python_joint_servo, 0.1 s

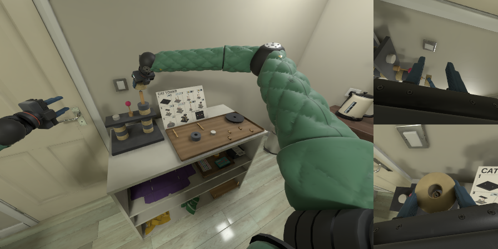R joints 112 34 -105 95 -109 50 52, 962 -58 1234, 70 26 -67, 35 -94 0, 64. L joints 61 67 -57 120 15 -25 -25, 840 297 1220, 90 -43 0, 0 0 100, 44. Torso joints 690. Base. Head -22 34. Camera 146 -31 1467, 76 -31 -57, -38 -93 1
right.servo_j([1.948, 0.598, -1.832, 1.657, -1.900, 0.877, 0.905])
right.gripper.move(0.064)
left.servo_j([1.064, 1.173, -0.995, 2.088, 0.269, -0.436, -0.430])
left.gripper.move(0.044)
torso.move(0.690)
base.move(0.000, 0.000, 0.000)
head.move(-0.388, 0.595)

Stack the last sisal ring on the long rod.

right.servo_j([1.942, 0.592, -1.833, 1.654, -1.908, 0.876, 0.911])
right.gripper.move(0.054)
head.move(-0.386, 0.595)
